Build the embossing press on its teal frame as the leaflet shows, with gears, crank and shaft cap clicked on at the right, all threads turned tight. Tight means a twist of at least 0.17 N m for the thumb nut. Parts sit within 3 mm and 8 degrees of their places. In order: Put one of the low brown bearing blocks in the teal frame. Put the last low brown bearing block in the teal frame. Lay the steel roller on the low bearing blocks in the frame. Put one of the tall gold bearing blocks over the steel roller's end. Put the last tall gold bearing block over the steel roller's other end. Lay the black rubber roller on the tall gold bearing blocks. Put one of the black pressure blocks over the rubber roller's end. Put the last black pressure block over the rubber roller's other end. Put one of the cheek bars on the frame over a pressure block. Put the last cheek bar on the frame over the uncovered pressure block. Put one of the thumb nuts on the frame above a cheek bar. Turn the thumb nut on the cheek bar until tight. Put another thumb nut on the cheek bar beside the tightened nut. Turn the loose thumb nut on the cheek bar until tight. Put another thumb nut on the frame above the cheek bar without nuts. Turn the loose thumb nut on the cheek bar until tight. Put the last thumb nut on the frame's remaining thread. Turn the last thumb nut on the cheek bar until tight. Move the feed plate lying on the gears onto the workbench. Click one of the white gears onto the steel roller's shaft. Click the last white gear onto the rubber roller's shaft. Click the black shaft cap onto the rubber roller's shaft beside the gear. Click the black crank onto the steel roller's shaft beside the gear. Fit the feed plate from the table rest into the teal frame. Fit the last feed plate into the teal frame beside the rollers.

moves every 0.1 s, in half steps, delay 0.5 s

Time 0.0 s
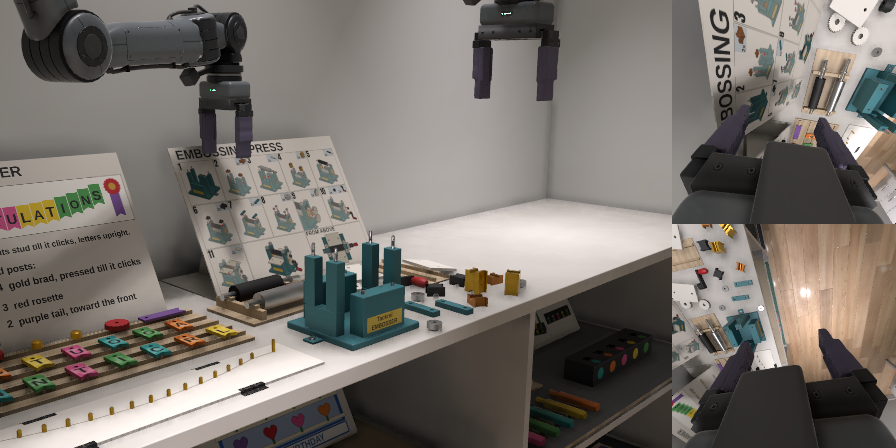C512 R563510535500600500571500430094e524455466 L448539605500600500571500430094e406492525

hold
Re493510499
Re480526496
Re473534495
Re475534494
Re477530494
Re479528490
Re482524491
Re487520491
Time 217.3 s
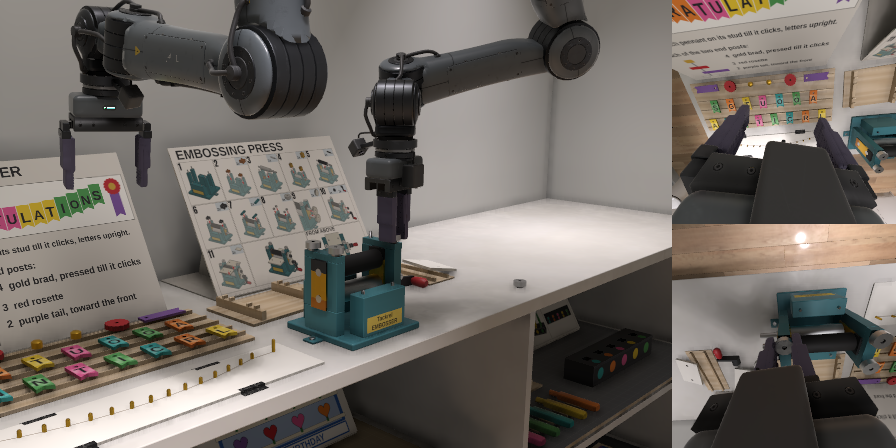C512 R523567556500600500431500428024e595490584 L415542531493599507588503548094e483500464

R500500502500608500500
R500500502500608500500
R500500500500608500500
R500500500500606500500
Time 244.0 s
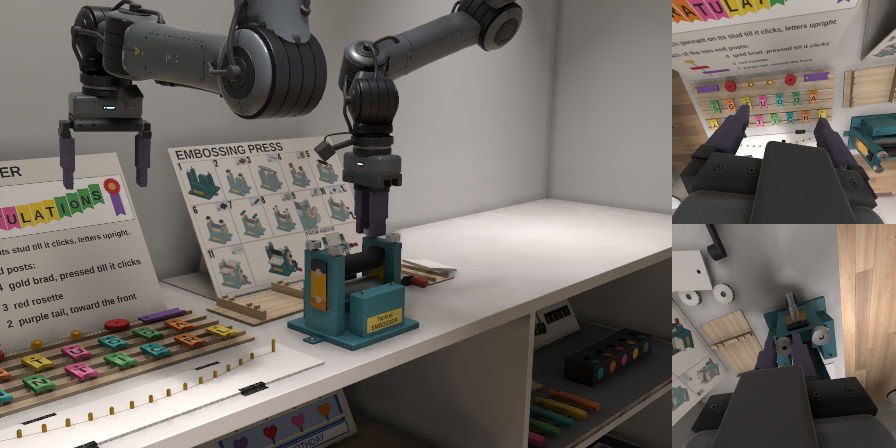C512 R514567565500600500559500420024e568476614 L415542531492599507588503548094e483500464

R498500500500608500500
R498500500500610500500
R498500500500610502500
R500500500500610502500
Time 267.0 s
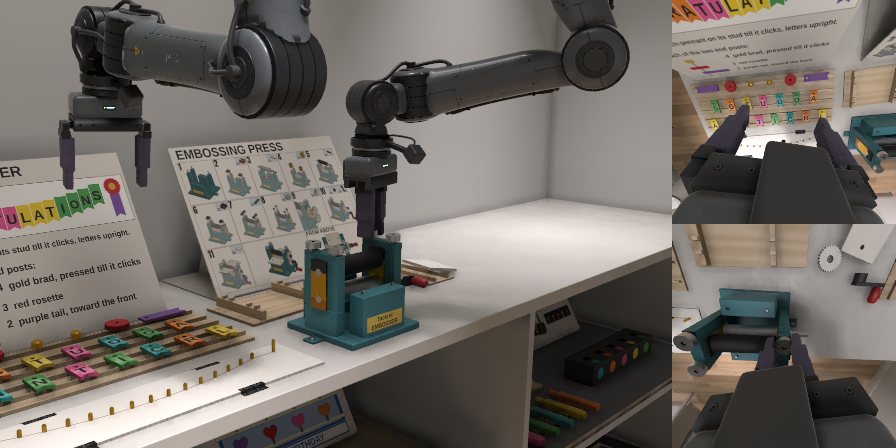C512 R514567565500600500553500585023e598494554 L415542531492599507588503548094e483500464

R500500500500510500500
R500500500500512500500
R500500500500510500500
hold
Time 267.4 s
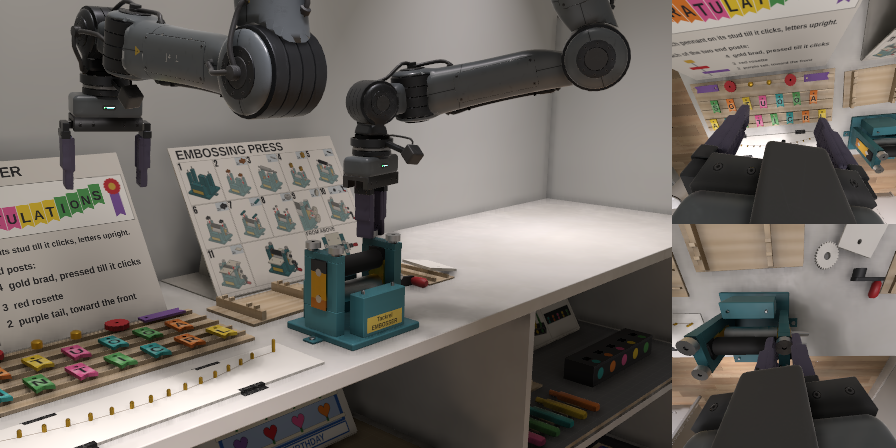C512 R514567565500600500557500582023e598494553 L415542531492599507588503548094e483500464

R500500500500504500500
hold
hold
R500500500500504500510
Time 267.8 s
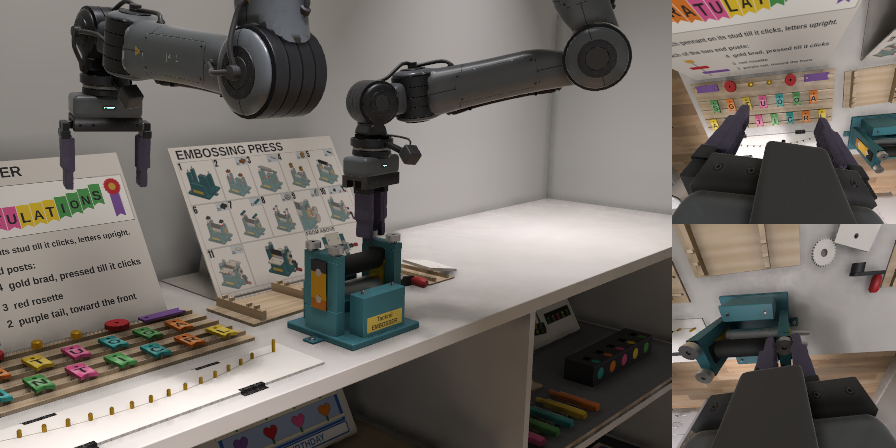C512 R514567565500600500561500579024e598494553 L415542531492599507588503548094e483500464

R500500500500504500509
hold
R500500500500502500500
hold
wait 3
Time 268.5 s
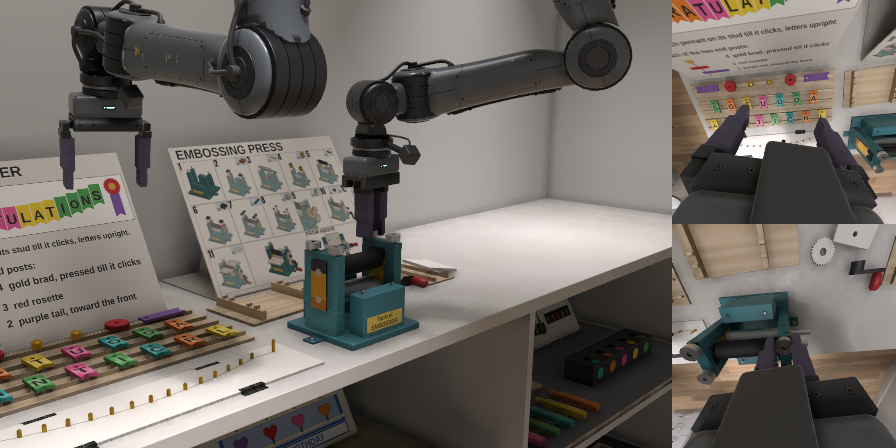C512 R514567565500600500563500578030e598494553 L415542531492599507588503548094e483500464

R500482500
R499464504500500500540
R497458518500504500540
R497466538500508500540
R496500564500512500540
R494534586502516500540
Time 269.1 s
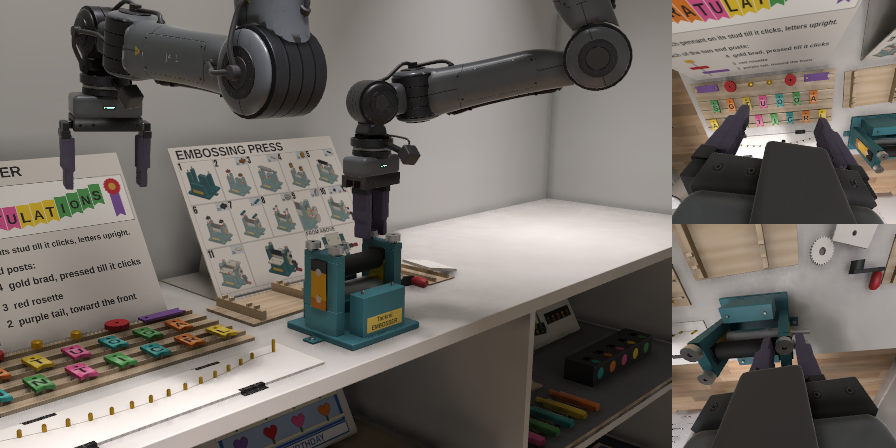C512 R514566565500600500563500578033e598494551 L415542531492599507588503548094e483500464

R491550600502518500540
R490554604502518500500
R489556602502518500500
R490556604502520500500e461510574
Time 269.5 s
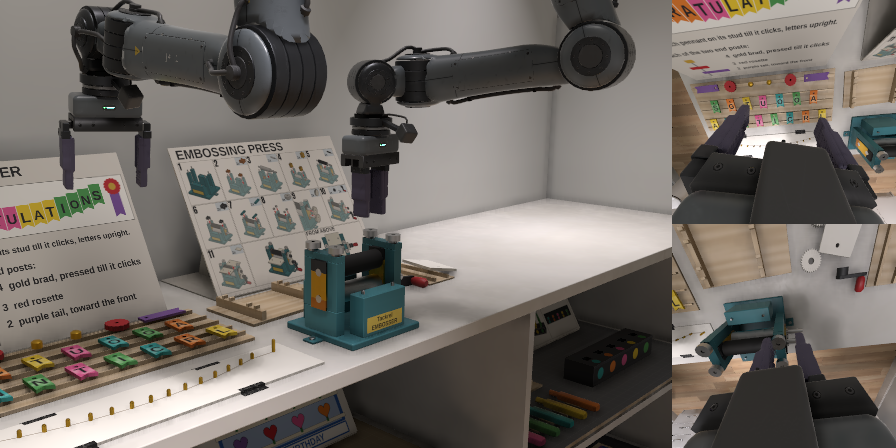C512 R513561574500600500567501574042e592495540 L415542530493599507588503548094e483500464

R490556604502520500500
R491554598502518502500
R496550577500514502500
R498544553500510500500
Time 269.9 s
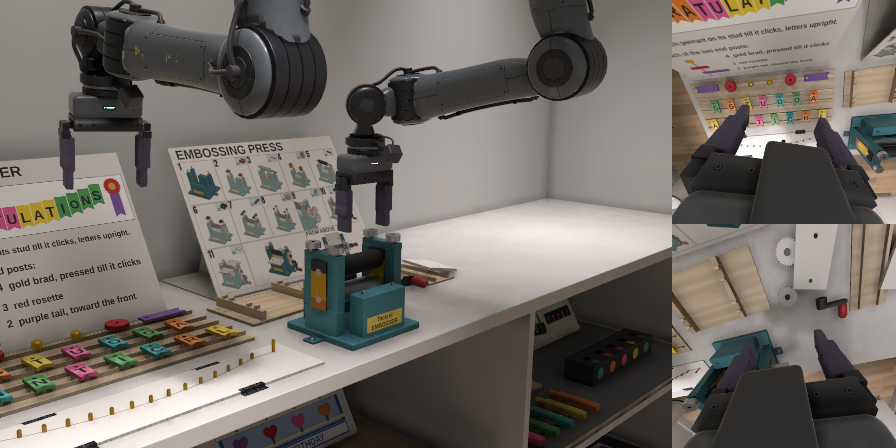C512 R511573596500600501577500564082e583499551 L415542531492599507588503548094e483500464

R497532526
R498518508
R502510498
hold
